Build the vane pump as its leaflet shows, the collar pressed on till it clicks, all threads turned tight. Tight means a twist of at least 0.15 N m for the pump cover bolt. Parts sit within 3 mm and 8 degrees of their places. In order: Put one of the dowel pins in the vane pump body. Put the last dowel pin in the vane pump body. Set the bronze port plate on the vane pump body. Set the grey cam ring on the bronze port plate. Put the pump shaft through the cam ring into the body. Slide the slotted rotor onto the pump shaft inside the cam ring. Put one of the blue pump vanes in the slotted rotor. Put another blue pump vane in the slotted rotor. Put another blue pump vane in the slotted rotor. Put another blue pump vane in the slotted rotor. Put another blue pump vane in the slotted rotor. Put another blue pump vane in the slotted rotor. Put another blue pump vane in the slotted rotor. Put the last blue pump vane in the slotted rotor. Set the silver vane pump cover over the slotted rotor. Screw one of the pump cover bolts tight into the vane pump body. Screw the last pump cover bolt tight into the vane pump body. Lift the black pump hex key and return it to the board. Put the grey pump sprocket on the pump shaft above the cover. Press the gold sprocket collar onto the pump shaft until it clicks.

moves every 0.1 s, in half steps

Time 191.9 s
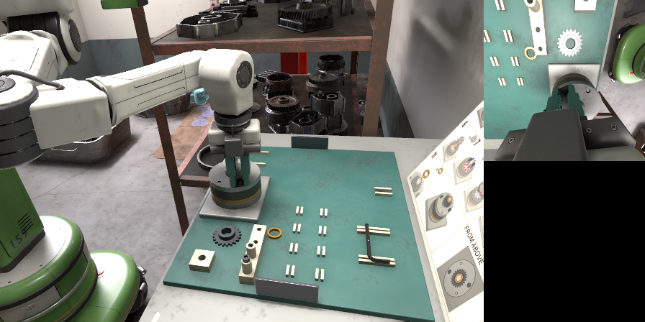C531 R490608404501600500400501493017e423542350

R498498501500376500500e502480499
R500498500499376498500
R500500500499376498500e499478498
R500500500500376500500
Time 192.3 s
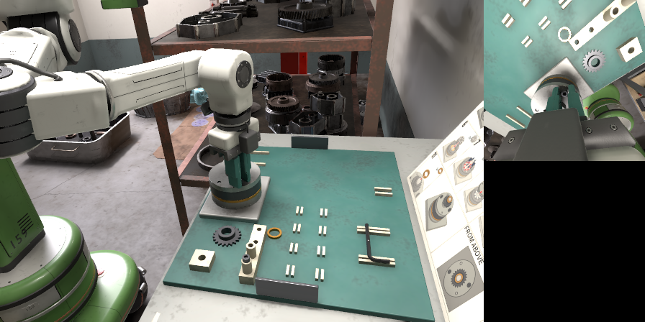C531 R490608404501600501443501418017e423538350

R500498500500376500500
R500500500499376498500e502484499
R500500500499376498500
R500500500499378498500e503480501
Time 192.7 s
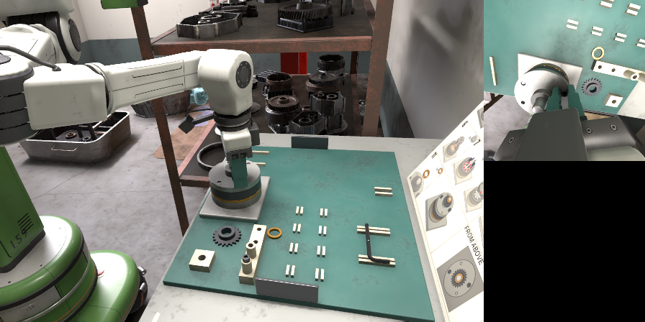C531 R490608404501600501529500404017e423535350

R500498500500378500500
R500498500500376500500
R499500503499376498500
R498500501499376498500e504484503
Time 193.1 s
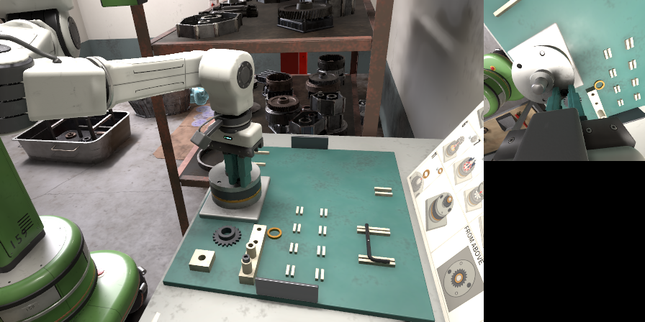C531 R490608404501600501592500462017e424532351

R500500500497376499500
R500498500499376498500e504482503
R500496500499376498500
R499500498499376498500
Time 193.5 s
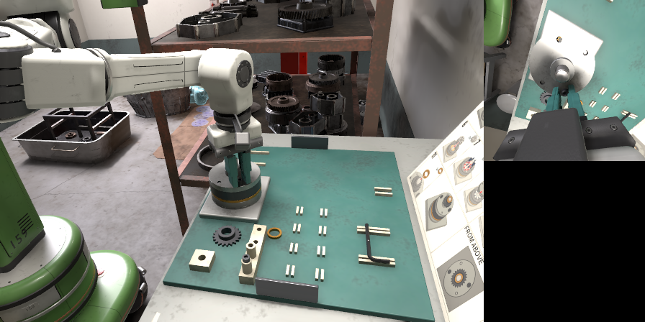C531 R490608404501600501587499549017e425528351

R500500500499376498500e501486502
R500498500500376500500
R500500500500376500500
R500500500499378498500e501488502
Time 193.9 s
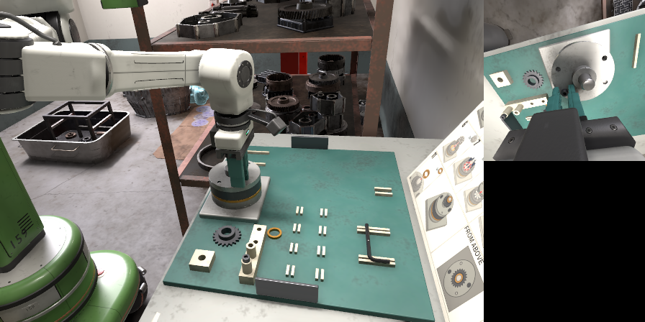C531 R490608404500600501516499599017e425526351

R500500500499378498500
R500498500499376498500e505482504
R500498500500402500500
R498498501500450500500
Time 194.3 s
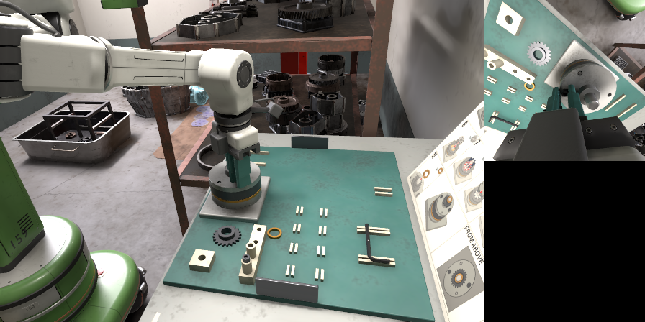C531 R490608404501600501439500579017e426523352

hold
R500500500
hold
R500500500500500500483
hold
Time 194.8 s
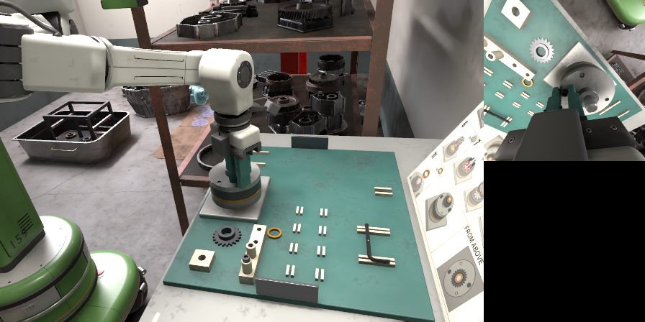C531 R490608404500600501434500575017e426523352

hold
hold
hold
hold
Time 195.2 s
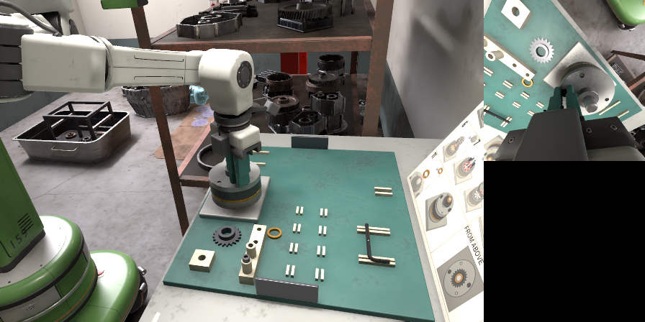C531 R490608404500600501434500575011e426523352

R500500500500508500500
R500500500500550500500
R500500500500596500500
R500500500500618500500e496510497
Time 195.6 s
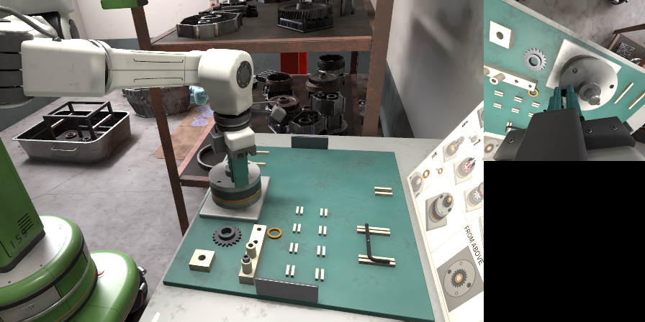C531 R490608404501600501474500596011e426525352

R500500500501622502500
R500500500501624502500
R500500500501624502500e499510498
R500500500500624500500
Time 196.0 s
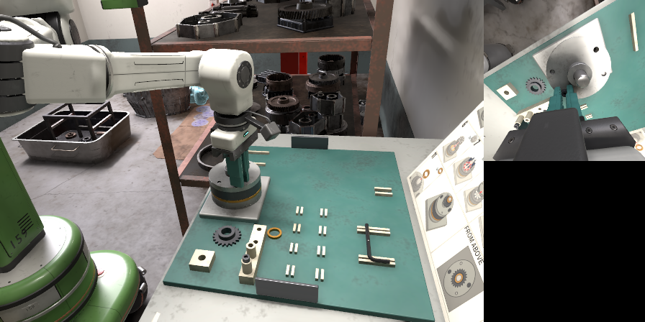C531 R490608404500600501559499581011e425527351

R500500500500624500500
R500500500500624500500e496512497
R500500500501624502500
R500500500503624501500
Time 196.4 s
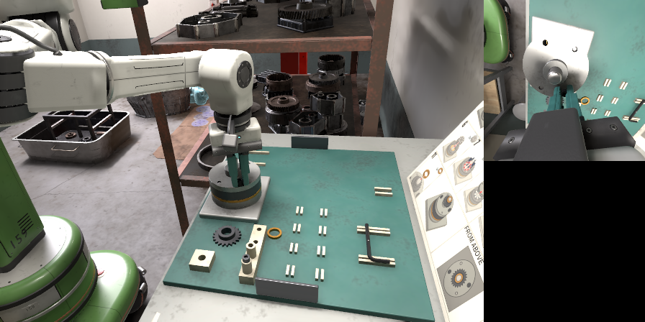C531 R490608404500600501600500505011e425530351

R500500500503624501500e497510499
R500500500500624500500
R500500500501624502500
R500500500501624502500
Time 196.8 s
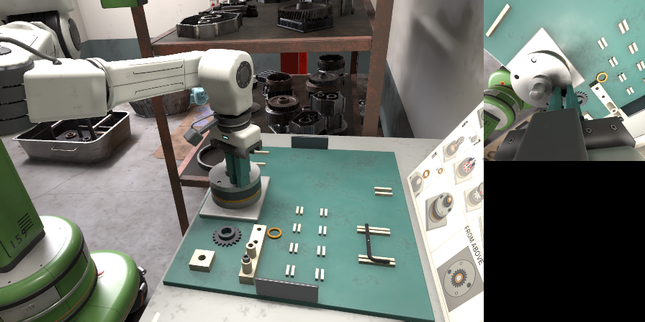C531 R490608404501600501566500425011e424533351

R500500500501624502500e499516498
R500500500501624502500
R500500500501624502500e500512500
R500500500503624501500
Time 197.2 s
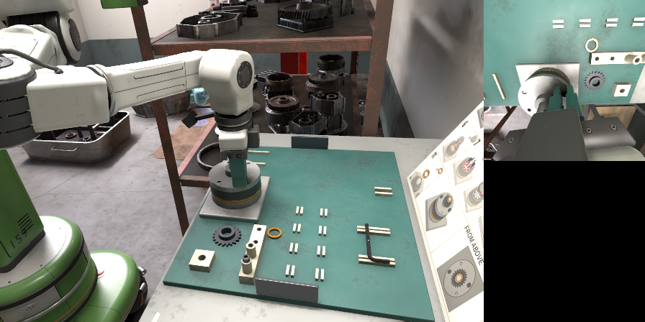C531 R490608404500600500482500402011e424536350

R500500500502624499500
R500500500500624500500e495518498
R500500500501624502500
R500500500501622502500e497514499
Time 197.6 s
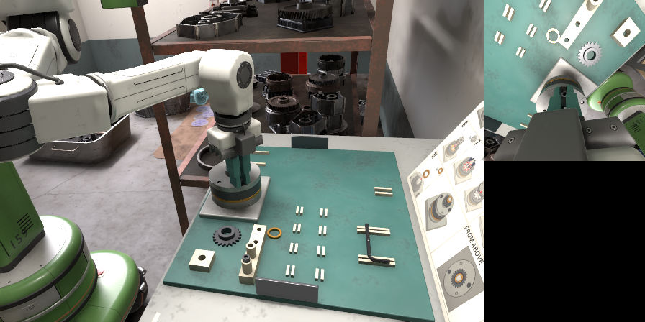C531 R490608404500600501412501452011e423540350

R500500500500622500500
R500500500500624500500
R500500500500616500500e496520500
R500500500502574499500
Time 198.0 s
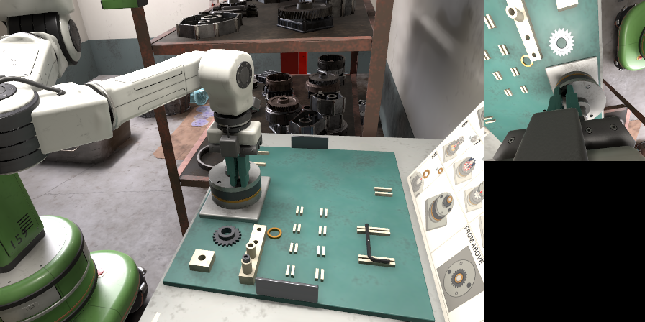C531 R490608404501600500405500533011e422544351

R500500500502530499500
R500500500500506500500
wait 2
R500500500500500500510
R500500500500500500505
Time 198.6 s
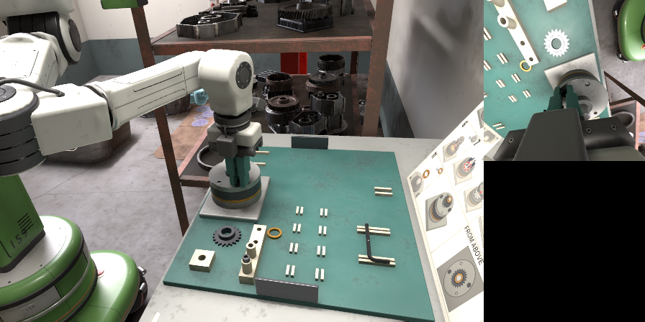C531 R490608404501600501408500538011e422545351

hold
hold
hold
hold
R500498500500474500500
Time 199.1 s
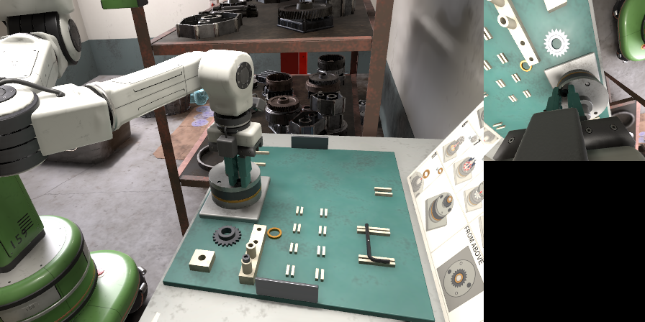C531 R490608404501600501408500538016e422545351

R500498500500430500500e502486499
R500500500500398500500
R500500500499386498500e502480499
R500498500499384498500
